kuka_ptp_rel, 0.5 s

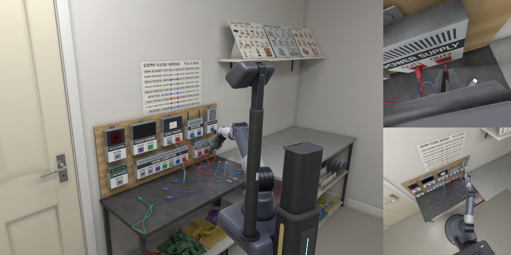R joints 20 72 31 27 50 -48, 804 -193 96, 57 16 -81, 26 -96 0, 11. Torso joints 442. Base. Camera -828 842 820, 85 -46 -27, -48 -88 0

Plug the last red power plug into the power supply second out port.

PTP_REL {A1 -0.64, A2 2.22, A3 -4.63, A4 -1.19, A5 1.89, A6 2.08}
GRIP(0.0)
